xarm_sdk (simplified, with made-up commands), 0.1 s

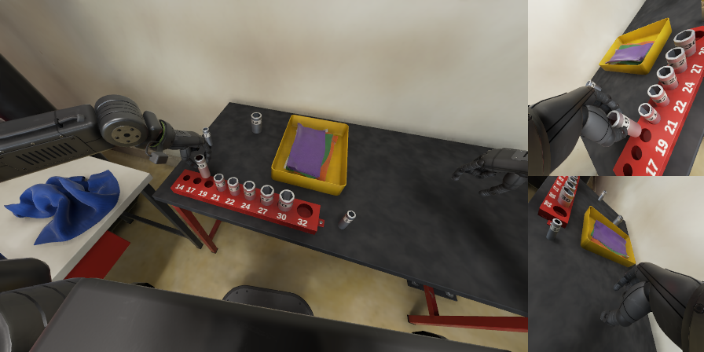R 418 -419 178, 10 -10 -99, 70 71 0, 25, tips 12 13 105, 13 66 105, 5 37 62, -8 34 56, -18 33 50. L 433 235 137, 0 0 -100, -82 57 0, 19, tips 13 -25 104, 20 -57 105, 5 -58 105, -8 -35 47, -18 -35 43. Base. Head 8 52. Camera 126 10 502, 61 9 -79, 14 -99 0
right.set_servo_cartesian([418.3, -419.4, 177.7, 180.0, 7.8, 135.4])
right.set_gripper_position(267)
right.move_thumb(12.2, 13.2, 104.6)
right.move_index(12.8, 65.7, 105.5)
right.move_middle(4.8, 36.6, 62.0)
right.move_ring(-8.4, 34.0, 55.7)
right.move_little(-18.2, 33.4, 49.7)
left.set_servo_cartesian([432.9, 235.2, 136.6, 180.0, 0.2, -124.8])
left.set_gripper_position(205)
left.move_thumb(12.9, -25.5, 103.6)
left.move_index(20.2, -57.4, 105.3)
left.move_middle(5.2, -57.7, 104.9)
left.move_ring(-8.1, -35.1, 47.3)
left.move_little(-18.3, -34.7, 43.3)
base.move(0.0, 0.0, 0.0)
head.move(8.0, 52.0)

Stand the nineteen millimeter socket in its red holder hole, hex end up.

right.set_servo_cartesian([418.5, -419.2, 177.7, 180.0, 7.8, 135.4])
right.set_gripper_position(265)
right.move_thumb(12.3, 13.7, 104.6)
right.move_index(12.8, 65.4, 105.5)
right.move_middle(4.8, 36.7, 62.0)
right.move_ring(-8.4, 33.9, 55.1)
right.move_little(-18.0, 33.4, 49.8)
left.set_servo_cartesian([431.9, 234.7, 107.0, 180.0, 0.1, -124.9])
left.set_gripper_position(53)
left.move_thumb(15.9, -46.5, 95.6)
left.move_index(18.3, -45.6, 102.1)
left.move_middle(5.0, -47.7, 101.4)
left.move_ring(-9.1, -36.1, 46.3)
left.move_little(-17.8, -33.9, 43.8)
base.move(0.1, 0.1, 0.0)
head.move(8.1, 51.9)
